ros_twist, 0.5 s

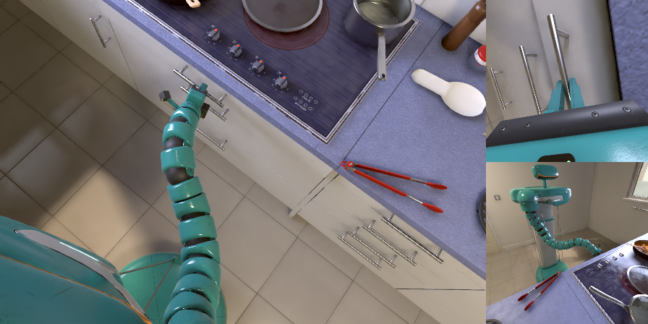R 670 302 33, 82 34 -47, 50 0 87, 11. Camera 247 -109 1054, 29 15 -94, 61 -79 6

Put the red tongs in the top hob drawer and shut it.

twist: {linear: {x: -0.169, y: -0.001, z: 0.001}, angular: {x: 0.00, y: 0.00, z: 0.00}}
gripper: {position: 0.000}
